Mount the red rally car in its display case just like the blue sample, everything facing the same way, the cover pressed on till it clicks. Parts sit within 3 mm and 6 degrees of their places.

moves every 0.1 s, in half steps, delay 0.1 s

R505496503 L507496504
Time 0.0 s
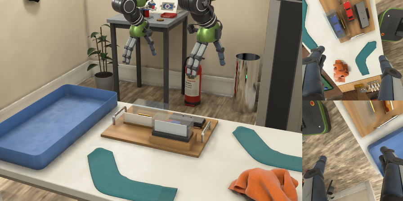C525 R485621618500600500424500435126t500425646i512574647m488574647e538535655 L544603534500600500576500565126t500575645i512426647m488426647e594504565

B502498500
B506494500
B513489500
B520483500
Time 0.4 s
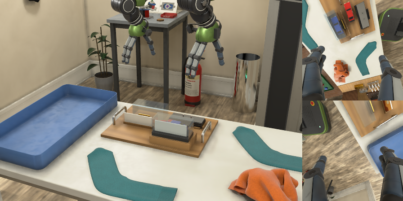C525 R484620619500600500424500435126t500425646i512574647m488574647e537535655 L543603534500600500576500565126t500575645i512426647m488426647e593505565

B526477500
B532471499
B537467499
B541464499
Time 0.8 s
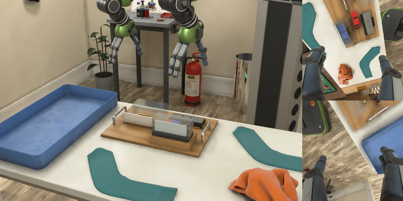C525 R468621619500600500424500435126t500425646i512574647m488574647e522534655 L526603534500600500576500565126t500575645i512426647m488426647e579506565

B543461500
B546459500
B548457500
B549457499
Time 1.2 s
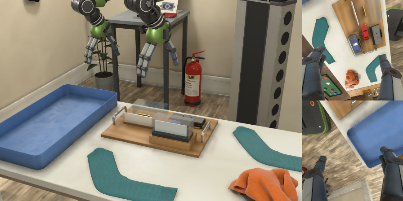C525 R443621620500600500424500435126t500425646i512574647m488574647e498535656 L501603535500600500576500565126t500575645i512426647m488426647e554505566

B548457499
B547458499
B545460500
B542463500
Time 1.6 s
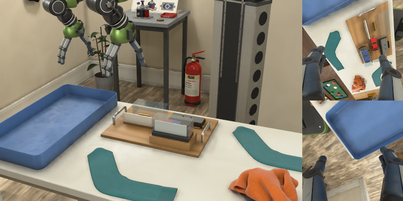C525 R415621621500600500424500436126t500425646i512574647m488574647e471535657 L473603536500600500576500564126t500575645i512426647m488426647e527505567

B538466499
B533470499
B528475500
B522481500
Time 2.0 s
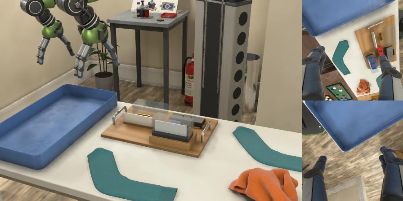C525 R394621622501600500423501436126t500425646i512574647m488574647e449535658 L452603537501600500577499564126t500575645i512426647m488426647e505504567

B516486500
B509492500
hold
hold
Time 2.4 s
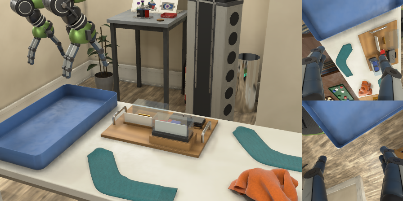C525 R386621622501600500423501436126t500425646i512574647m488574647e440536659 L444603537501600500577499564126t500575645i512426647m488426647e495504567

hold
hold
hold
hold
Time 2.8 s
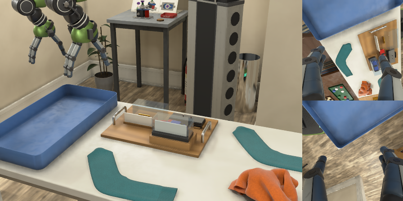C525 R387620622500600500424500436126t500425646i512574647m488574647e440535658 L445603537500600500577500564126t500575645i512426647m488426647e495505567

L505516510501508503500t500493500i500507500m500507500
L510536518501518505500t500488500i500512500m500512500
L515560530502532508500t500488500i500512500m500512500
L518578536503540511500t500489500i500511500m500511500e525592536
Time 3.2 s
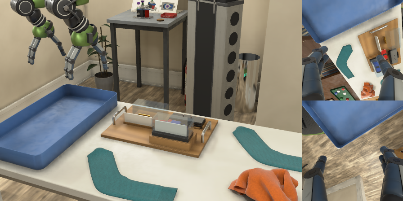C525 R387621622500600500423500436126t500425646i512574647m488574647e440535658 L445607538499600501580500559114t500566646i512435647m488435647e495507568

L526592546503550511500t500489500i500511500m500511500e548636552
L537600555505554510500t500489500i500511500m500511500e562648563
L550602565505558510500t500489500i500511500m500511500e569640567
L559596568505560510500t500489500i500511500m500511500
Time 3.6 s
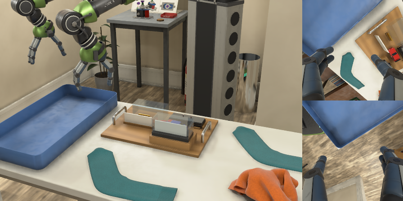C525 R387621622500600500423500436126t500425646i512574647m488574647e440535658 L449623546494600505594504534088t500553646i512448647m488448647e502527576

L570588570505560508500t500489500i500511500m500511500
L579578571505560503500t500495500i500504500m500504500
L587568569506558501500t500500499
L594560568507558500500t500496500i500503500m500503500
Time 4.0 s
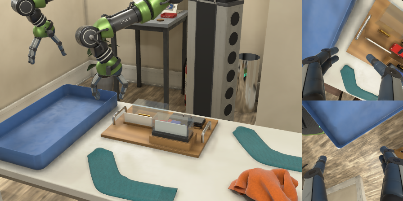C525 R387621622500600500423500436126t500425646i512574647m488574647e440535658 L460639558493599511600507499068t500543646i512458647m488458647e516547588

L602550568508556498500t500482497i500514498m500514498
L608542565507554497500t500497500i500503500m500503500
L608530560506550494500
L604520553504544493500
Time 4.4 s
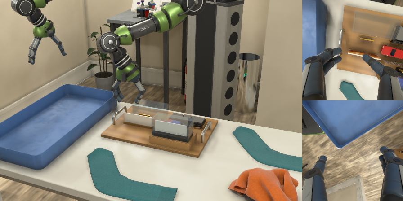C525 R387621622500600500423500436126t500425646i512574647m488574647e439535658 L478647569499599517594507466053t500535645i512465646m488465646e533560599

L586512543504536493500
L567508533503526495500
L545504522502518497500
L531502514502512497500
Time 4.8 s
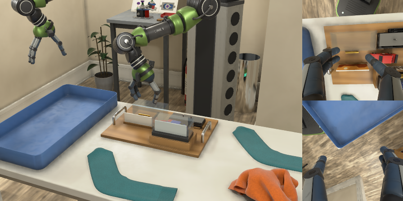C525 R387621622500600500423500436126t500425646i512574647m488574647e439534658 L492650576506598519585504448062t500540645i512461647m488461647e548566607

hold
L510500503
hold
hold
hold
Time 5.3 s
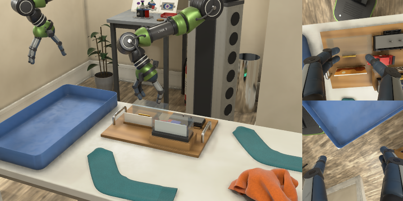C525 R387621622500600500423500436126t500425646i512574647m488574647e439534658 L495650577508598519583504444062t500540645i512461647m488461647e552567609

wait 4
L503498502
hold
hold
hold
L503504483
L503512464
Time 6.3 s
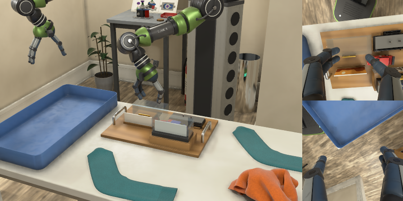C525 R387621622500600500423500436126t500425646i512574647m488574647e439534658 L495650577508598519583504445062t500540645i512461647m488461647e552567609

L502526443
L501538436501500503500
L504550451
L505552475
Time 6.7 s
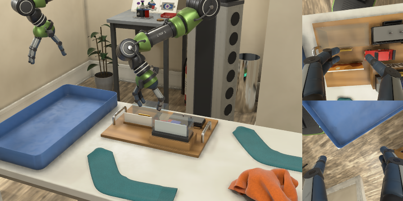C525 R387621622500600500423500436126t500425646i512574647m488574647e439534658 L495655568508598520583505445062t500540645i512461647m488461647e548566605

L505542499
L507526511
L509512520
L512504523
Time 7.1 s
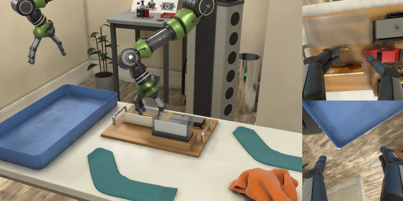C525 R387621622500600500423500436126t500425646i512574647m488574647e439534658 L496662567508598520583505445062t500540645i512461647m488461647e544565602

L512500526
L511498525
L512498523
L509498517
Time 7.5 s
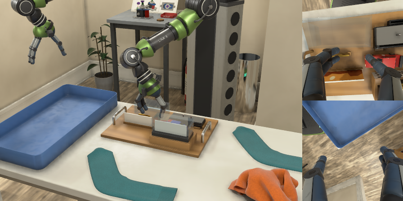C525 R387621622500600500423500436126t500425646i512574647m488574647e439534658 L498662571507598519583505445062t500540645i512461647m488461647e547566605

L507500511
hold
hold
hold
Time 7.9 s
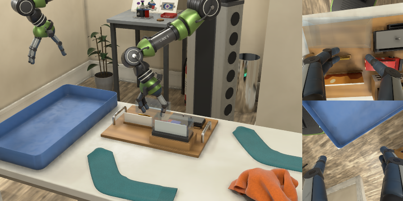C525 R387621622500600500423500436126t500425646i512574647m488574647e439534658 L499662573507598519583505445062t500540645i512461647m488461647e549566606

L487498506i500500499
L474500512
L462502517
L460508516
L470514508i500500501
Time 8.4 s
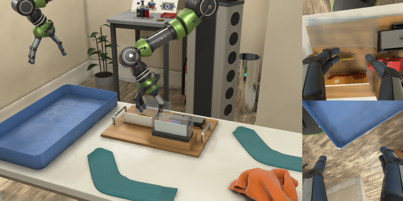C525 R387621622500600500423500436126t500425646i512574647m488574647e439534658 L495663575507598520583505445062t500540645i512461646m488461647e545565605

L483518501
L495518497
L500512496
L502506497
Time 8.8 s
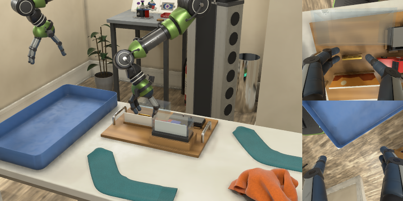C525 R387621622500600500423500436126t500425646i512574647m488574647e439534658 L491665575508598520583505444062t500540645i512461647m488461647e539563603

hold
hold
Lt500496500i500504500m500504500
Lt500493500i500507500m500507500
Lt500491499i500507499m500507499
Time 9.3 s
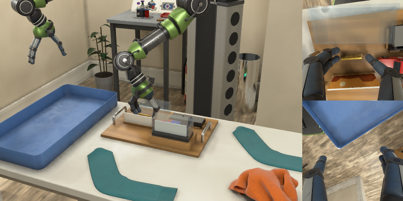C525 R387621622500600500423500436126t500425646i512574647m488574647e439534658 L491666575507598520583505445061t500540645i512462647m488461647e538563603

Lt500497500i500503500m500503500
Lt500495500i500505500m500505500
Lt500492499i500507499m500507499
Lt500478494i500517496m500518496
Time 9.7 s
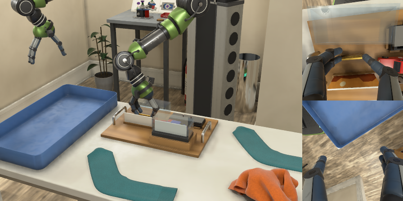C525 R387621622500600500423500436126t500425646i512574647m488574647e439534658 L490666575507598520583505445049t500533645i512467647m488467647e538563603

Lt500470488i500522493m500525493
Lt500477492i500515496m500523494
Lt500483495i500506499m500523495
Lt500491498i500495502m500519496
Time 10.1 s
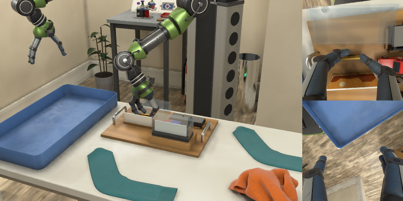C525 R387621622500600500423500436126t500425646i512574647m488574647e439534658 L491666575508598520583505445031t500525643i512488641m488465647e538563603

Lt500495500i500491503m500516497
Lt500497500i500490503m500513498
Lt500498500i500492502m500511498
L502496501t500499500i500493502m500509499
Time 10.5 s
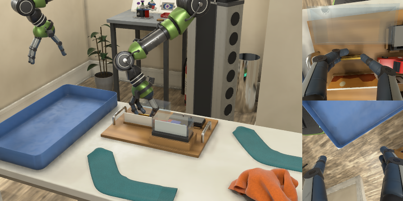C525 R387621622500600500423500436126t500425646i512574647m488574647e439534658 L491666575507598520583505445036t500527644i512483644m488466647e538563603

L502478501t500499500m500508499
L504454500t500498500
L509422496t500495499i500501500m500509498
L521402492t500493499m500509498
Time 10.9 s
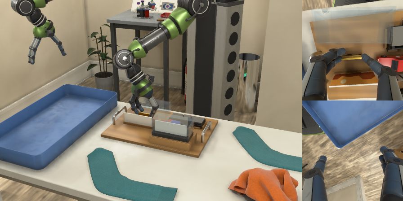C525 R387621622500600500423500436126t500425646i512574647m488574647e439534658 L490663575507598520583505445042t500530645i512475646m488468647e540564604

L547406477
L579426466t500494499
L608456472t500495499i500499500m500508499
L628480486t500496499m500507499
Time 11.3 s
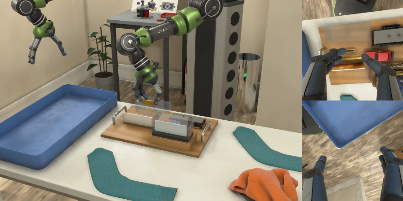C525 R387621622500600500423500436126t500425646i512574647m488574647e439534658 L495650572507598519583505445040t500529645i512476646m488468647e552567608

L637494510t500497499i500498500
L637502524t500498500m500507499
L627514534t500497500
L610528534t500494499i500502500m500510498
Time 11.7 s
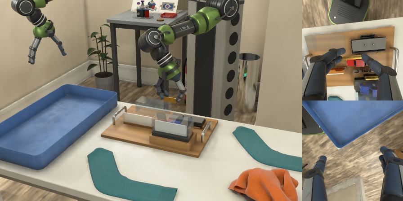C525 R387621622500600500423500436126t500425646i512574647m488574647e439534658 L519646571507598520583505445042t500530645i512475646m488467647e570569617

L582546526t500492498
L557558518
L532562510t500494499m500508499
L516556505t500496499i500499500m500507499
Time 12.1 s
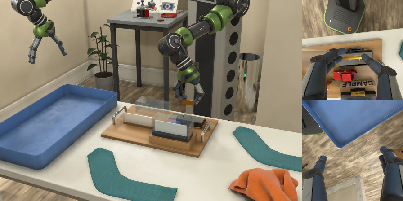C525 R387621622500600500423500436126t500425646i512574647m488574647e439534658 L535653575507598520583505445040t500529645i512476646m488468647e580569625

L508542502t500497500i500498500
L503528502t500498500m500506499
Li500498500
Lt500496499i500499500m500507499
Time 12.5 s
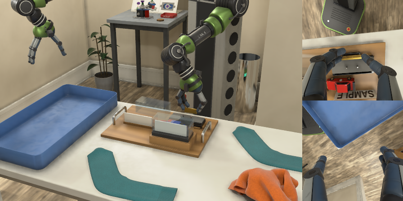C525 R387621622500600500423500436126t500425646i512574647m488574647e439534658 L537661576508598520583505445042t500530646i512475646m488468647e579569624

Lt500495499i500501500m500508499
Lt500494499
Lm500509499
Lm500508499
Lt500496499
Lt500497499i500499500m500507498
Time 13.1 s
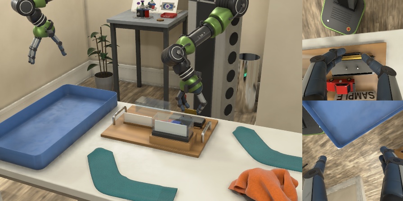C525 R387621622500600500423500436126t500425646i512574647m488574647e439534658 L536662576507598520583505445041t500529646i512475646m488468647e579569624

Lt500498499i500498500m500506498
Lt500498500m500506499
Lt500495499i500499500m500507499
Lt500492498i500503499m500509498
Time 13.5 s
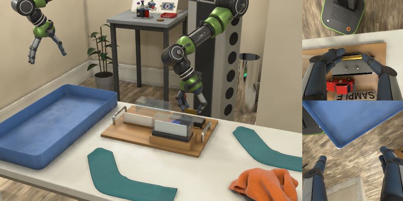C525 R387621622500600500423500436126t500425646i512574647m488574647e439534658 L537662576507598520583505445043t500531646i512474646m488468647e579569624

Lt500488497i500506499m500512498
L502500501t500489498
L499506502498500499500t500491498
L495514504t500494499i500499500m500511498
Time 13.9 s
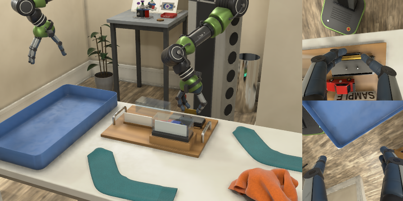C525 R387621622500600500423500436126t500425646i512574647m488574647e439534658 L537662576507598520583505445038t500528645i512479645m488467647e579569624

L493518503t500496499i500497500m500509498
L498520503t500498500i500496501m500508499
L500516500t500498500i500496501m500507499
L502512501t500498500
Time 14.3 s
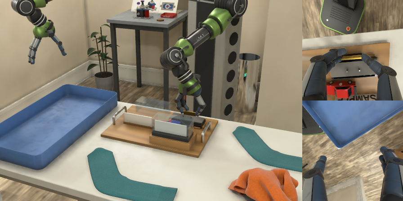C525 R387621622500600500423500436126t500425646i512574647m488574647e439534658 L536665576508598519583504445041t500530645i512476646m488467647e577569622

Lt500496499i500499500
L502502501m500508498
Lt500495499i500501500
Lt500494499m500509498
Lt500493499i500502500
Lm500510498
Lm500509499
Lt500494499m500508499
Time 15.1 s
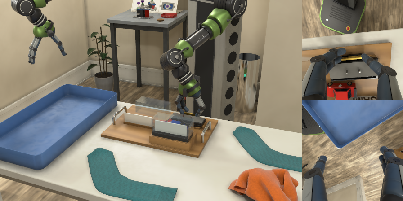C525 R387621622500600500423500436126t500425646i512574647m488574647e439534658 L536666576508598519583504445040t500529645i512476646m488468647e577569622

Lt500495499i500499500m500507499
Lt500497499m500505499
Lt500499500m500502500
Lt500501500m500499500
Lt500502500i500498500m500498500
Lt500503500i500497500m500497500
Lt500504500i500495500m500496500
Lt500506500i500490500m500495500
Lm500498500
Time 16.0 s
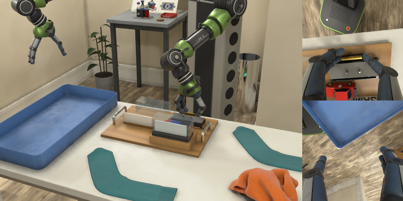C525 R387621622500600500423500436126t500425646i512574647m488574647e439534658 L536666576508598519583504445049t500534645i512472646m488464647e577569622

Lm500501500
Lt500502500m500501500
L502496501t500505500i500495501m500498500
L500482500t500515500i500487501m500489500
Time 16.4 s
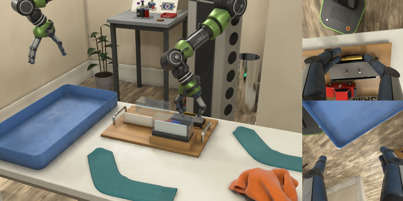C525 R387621622500600500423500436126t500425646i512574647m488574647e439534658 L536666576508598519583504445056t500537645i512465646m488463647e577569622

L498466496497500501500t500526499i500479501m500480500
L478458478493496503500t500525499i500477500m500477500
L456460457488492504500t500515499
L435470438483486506500t500505500i500491499
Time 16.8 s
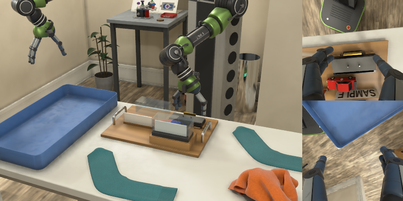C525 R387621622500600500423500436126t500425646i512574647m488574647e439534658 L534661574507598517584504445103t500563645i512443648m488442647e578569623

L424478429480484507500
L427486431480484507500
L436490440483486506500
L451492454486490503500
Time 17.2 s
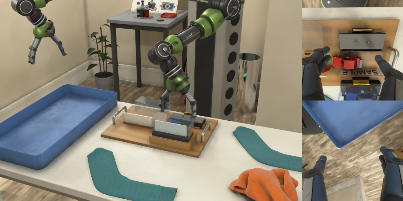C525 R387621622500600500423500436126t500425646i512574647m488574647e439534658 L521657562502600506588501453110t500565645i512438647m488438647e570569617

L466494468491492504500
L477494479493496503500
L487496487496496502500
hold
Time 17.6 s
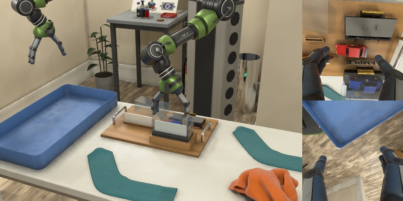C525 R387621622500600500423500436126t500425646i512574647m488574647e439534658 L515657557500600501590500457110t500565645i512437647m488438647e564569612

hold
hold
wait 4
L502514501
L502528501
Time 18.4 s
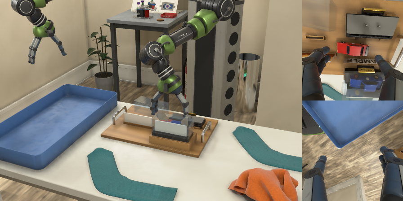C525 R387621622500600500423500436126t500425646i512574647m488574647e439534658 L514656556500600500591500458110t500565645i512437647m488438647e563569612

L502544501
L502548501
L502544501
L502534501
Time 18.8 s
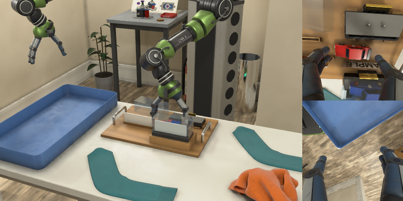C525 R387621622500600500423500436126t500425646i512574647m488574647e439534658 L514663556500600500591500458110t500565645i512437647m488438647e560569610

L502524501
L502516501
hold
hold
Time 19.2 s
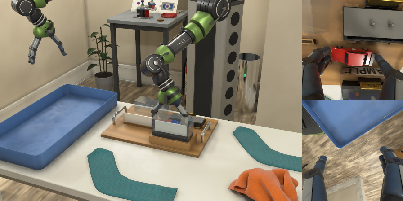C525 R387621622500600500423500436126t500425646i512574647m488574647e439534658 L514668556500600500591500458110t500565645i512437647m488438647e558568608

hold
Lt500495500i500504500m500503499
Lt500488500i500511500m500511499
Lt500496501i500501500m500499500
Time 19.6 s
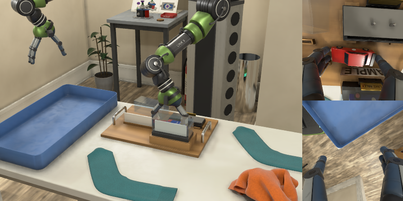C525 R387621622500600500423500436126t500425646i512574647m488574647e439534658 L514668556500600500591500458106t500562645i512439647m488439647e558568608

Lt500494501i500505501m500504501
Lt500489501i500508501m500508501
Lt500481500i500515501m500516501
hold
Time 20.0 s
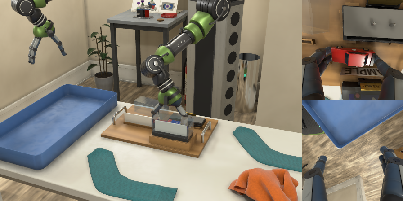C525 R387621622500600500423500436126t500425646i512574647m488574647e439534658 L514668556500600500591500458094t500555646i512444647m488444647e558568608

Lt500483500i500515500m500514500
Li500516500m500515500
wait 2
L503478502
L508458507
L526440518
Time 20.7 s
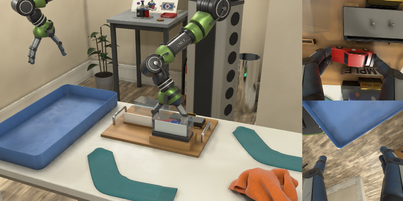C525 R387621622500600500423500436126t500425646i512574647m488574647e439534658 L514667556500600500591500458092t500553646i512444647m488444647e558568608

L550434533498498499500
L571450545500496500500
L580472553500494500500
L572492548
